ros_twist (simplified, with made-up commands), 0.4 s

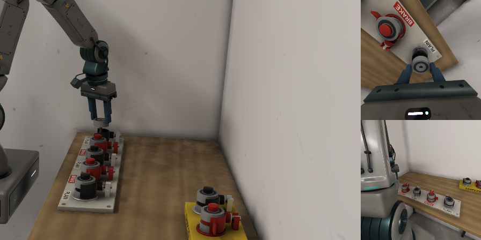R 340 317 97, 12 17 -98, -83 55 0, 49. Camera 534 -1403 543, 4 97 -24, 100 -2 8

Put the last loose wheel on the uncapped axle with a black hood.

twist: {linear: {x: -0.002, y: 0.000, z: -0.057}, angular: {x: 0.00, y: 0.00, z: 0.00}}
gripper: {position: 0.043}
